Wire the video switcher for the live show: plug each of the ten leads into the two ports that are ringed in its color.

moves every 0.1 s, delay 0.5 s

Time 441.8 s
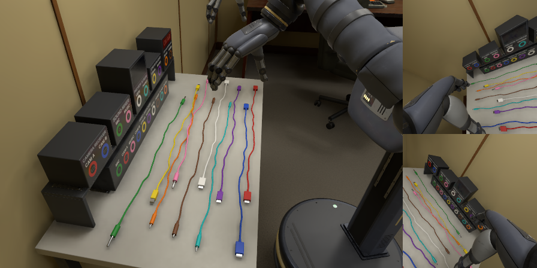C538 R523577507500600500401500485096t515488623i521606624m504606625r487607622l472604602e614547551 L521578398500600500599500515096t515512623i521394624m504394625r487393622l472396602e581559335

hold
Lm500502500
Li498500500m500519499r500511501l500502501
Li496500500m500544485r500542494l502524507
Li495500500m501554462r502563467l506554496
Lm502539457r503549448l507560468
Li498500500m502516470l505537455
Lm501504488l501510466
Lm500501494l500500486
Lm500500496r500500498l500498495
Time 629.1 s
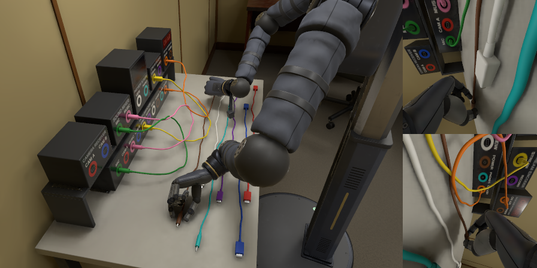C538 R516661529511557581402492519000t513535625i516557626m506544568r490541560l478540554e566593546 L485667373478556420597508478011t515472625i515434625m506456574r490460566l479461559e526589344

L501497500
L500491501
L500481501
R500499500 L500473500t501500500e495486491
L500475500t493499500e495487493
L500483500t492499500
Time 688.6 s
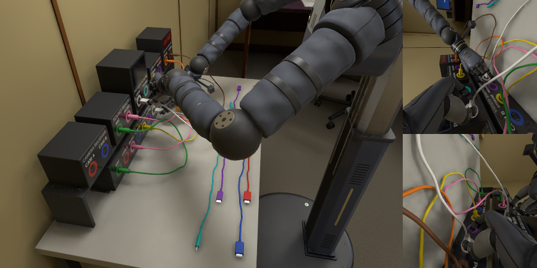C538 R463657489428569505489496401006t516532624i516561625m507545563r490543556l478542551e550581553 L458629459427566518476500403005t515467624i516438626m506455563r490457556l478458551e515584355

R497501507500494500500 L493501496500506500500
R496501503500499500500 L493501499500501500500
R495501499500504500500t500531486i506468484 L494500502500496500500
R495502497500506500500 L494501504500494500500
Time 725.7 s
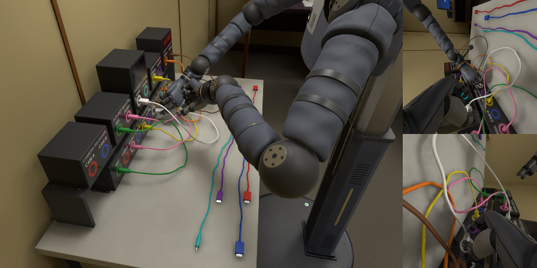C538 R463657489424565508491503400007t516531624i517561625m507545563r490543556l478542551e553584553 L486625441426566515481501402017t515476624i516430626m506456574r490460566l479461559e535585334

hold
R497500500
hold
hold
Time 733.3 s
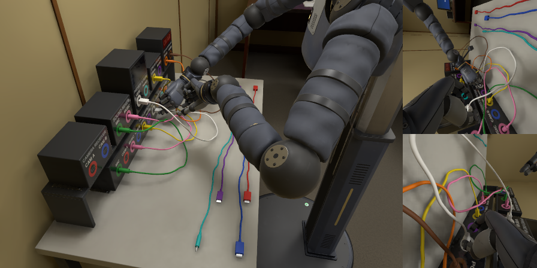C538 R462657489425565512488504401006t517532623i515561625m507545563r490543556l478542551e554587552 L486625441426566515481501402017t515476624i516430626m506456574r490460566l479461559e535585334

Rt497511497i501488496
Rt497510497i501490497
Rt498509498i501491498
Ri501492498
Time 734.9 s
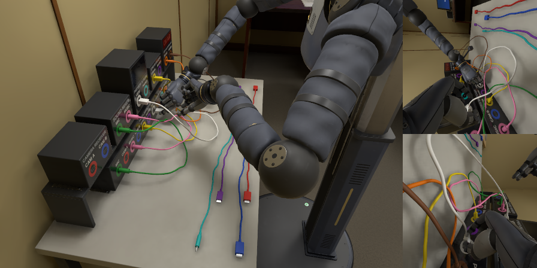C538 R463657489424565500498497400009t514530624i515562625m507545563r490543556l478542551e547577553 L486625441426566515481500402017t515476624i516430626m506456574r490460566l479461559e535585334

R501500503501486499500e492496490
R501500502501492500500t502507499
hold
hold
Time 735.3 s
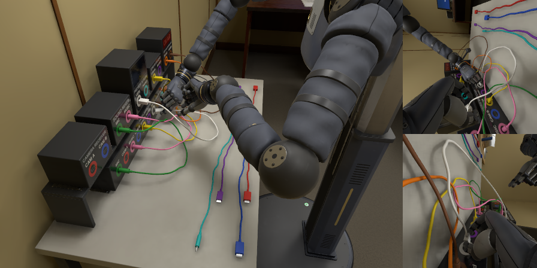C538 R463657489427566483519497402008t513530624i516562625m507545564r490543557l478542552e537566549 L486625441426566515481501402017t515476624i516430626m506456574r490460566l479461559e535585334

R499500500500500499500
hold
hold
hold
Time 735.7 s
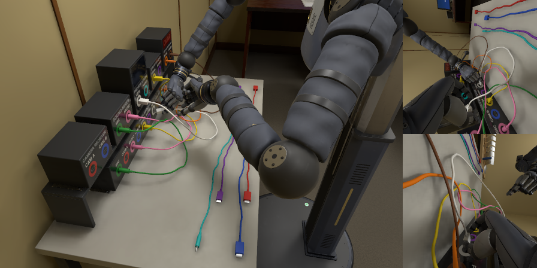C538 R463657490430566473535498406009t513530624i516562625m507545564r490543557l478542552e533564545 L486625441426566515481501402017t515476624i516430626m506456574r490460566l479461559e535585334

hold
hold
Rt503507498
hold
hold
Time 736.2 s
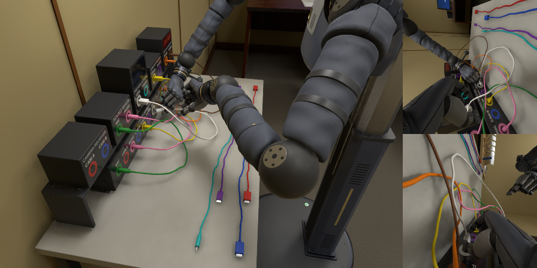C538 R463657490430566473534498406009t514530624i516562625m507545564r490543557l478542552e533564545 L486625441426566515481501402017t515476624i516430626m506456574r490460566l479461559e535585334

hold
R502500498500504499500t500509498i501492498m499500501r500499500l501499500
R503500497500508499500t501516495i502485495e509504510
R504500497500509499500t501521493i503480493
R503500498500509498500t502521493m500500499r499501499l500500499
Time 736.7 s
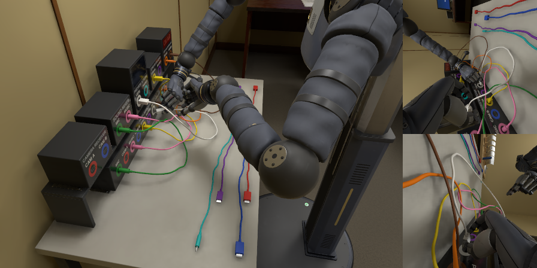C538 R463657490430566473534498406009t515530624i516562625m507545564r490543557l478542552e533564545 L486625441426566515481501402017t515476624i516430626m506456574r490460566l479461559e535585334

R503499498499510499500l500501499
R502500497500510499500
R502500497500510499500r500500499
R501499497500510500500
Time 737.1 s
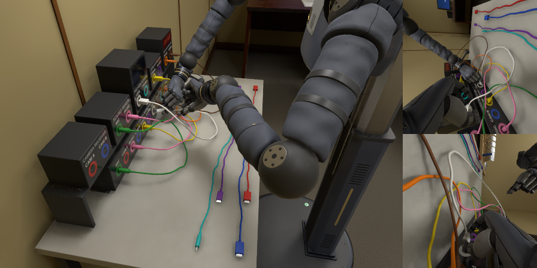C538 R464657489429567477528498404008t515531624i515562625m506545564r490542557l479541552e535565547 L486625441426566515481501402017t515476624i516430626m506456574r490460566l479461559e535585334

R502500498500510500500
R502500498500510500500
R501500497500512500500
R500500498500514500500
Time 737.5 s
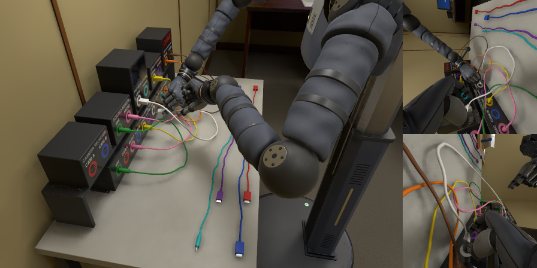C538 R465657489428568488514497401007t515531624i515561625m506545563r490543557l478542551e539568551 L486625441426566515481501402017t515476624i516430626m506456574r490460566l479461559e535585334

R500500501500510500500
R500499502500504500500
hold
hold
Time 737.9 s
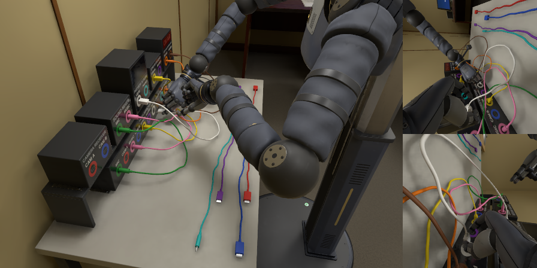C538 R465657488427568498499497400007t515531624i515561625m506545563r490543556l478542551e547575554 L486625441426566515481501402017t515476624i516430626m506456574r490460566l479461559e535585334

hold
hold
R498499499501500502500t504529487i505472487
R495499499503501503500t505532486i506470486
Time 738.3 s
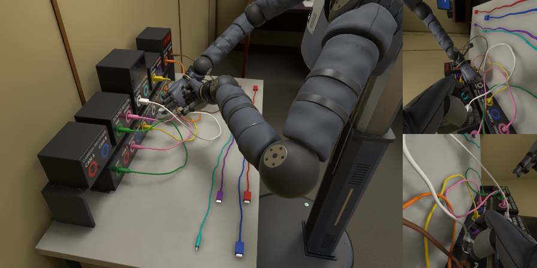C538 R465657489428569509485497401007t515531624i515561625m506545563r490543556l478542551e555586554 L486625441426566515481501402017t515476624i516430626m506456574r490460566l479461559e535585334

R495500499t505532486i506469485
R495500500m500501499
R496500501499500501500
R497500502498500501500
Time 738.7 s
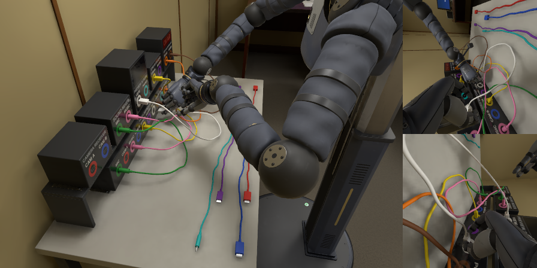C538 R465657489428569509485497401007t515531624i515561625m506545563r490543556l478542551e555586554 L486625441426566515481501402017t515476624i516430626m506456574r490460566l479461559e535585334

R498500501
R497499501499500500500
R497500500
R497500500
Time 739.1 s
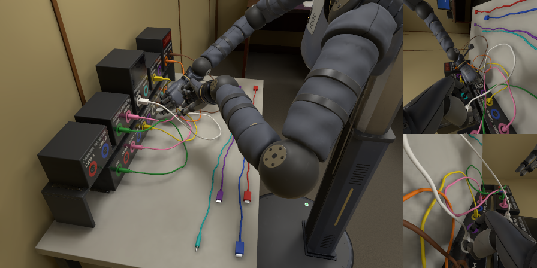C538 R463657488426567511484499401007t515532624i515561625m506545563r490543556l478542551e556588552 L486625441426566515481501402017t515476624i516430626m506456574r490460566l479461559e535585334

R497500500502499500500
R497500502504498499500
R497500503502497499500
R497500504500497500500t501531486i506468485
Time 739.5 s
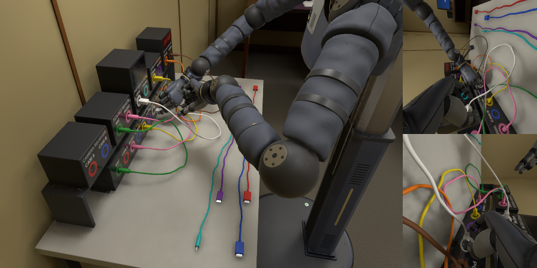C538 R462657489426566510485497401007t516532624i515561625m506546562r490543556l478542551e555588552 L486625441426566515481501402017t515476624i516430626m506456574r490460566l479461559e535585334

R497500503498499501500
R497500501498501501500
R497500500500502500500
R496500499
